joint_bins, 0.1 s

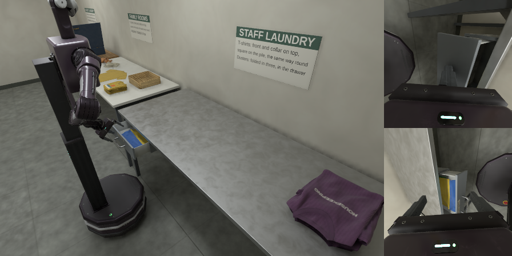R joints -41 59 -74 125 66 -15 -64, 122 -183 927, 64 12 -76, -77 -4 -64, 110. L joints -23 32 -70 73 51 -5 -41, 177 177 724, 71 -8 -70, 70 1 71, 0. Torso joints 901. Base. Camera -165 -1433 1693, 49 69 -54, 80 -60 -4

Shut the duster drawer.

128 128 128 128 128 128 128 255 131 128 129 128 125 127 128 0 128 128 128 128
